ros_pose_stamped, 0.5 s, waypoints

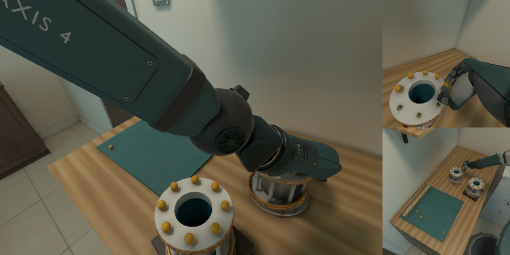R 686 -264 130, 41 23 -88, 55 -84 3, 3, tips 18 33 107, 18 58 108, 7 43 69. Base. Camera 403 -362 425, 44 70 -57, 79 -61 -13
pose: {position: {x: 0.6863, y: -0.2642, z: 0.1300}, orientation: {x: -0.928, y: -0.280, z: -0.238, w: 0.054}}
gripper: {position: 0.0028}
thumb: {thumb_x: 0.0180, thumb_y: 0.0326, thumb_z: 0.1066}
index: {index_x: 0.0183, index_y: 0.0577, index_z: 0.1080}
middle: {middle_x: 0.0068, middle_y: 0.0432, middle_z: 0.0691}
base: {forward: 0.0000, left: 0.0000, turn_left: 0.000}

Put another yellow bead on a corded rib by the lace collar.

pose: {position: {x: 0.6884, y: -0.2630, z: 0.1178}, orientation: {x: -0.928, y: -0.280, z: -0.238, w: 0.055}}
gripper: {position: 0.0004}
thumb: {thumb_x: 0.0179, thumb_y: 0.0337, thumb_z: 0.1059}
index: {index_x: 0.0184, index_y: 0.0549, index_z: 0.1067}
middle: {middle_x: 0.0067, middle_y: 0.0432, middle_z: 0.0690}
base: {forward: 0.0001, left: 0.0000, turn_left: 0.000}
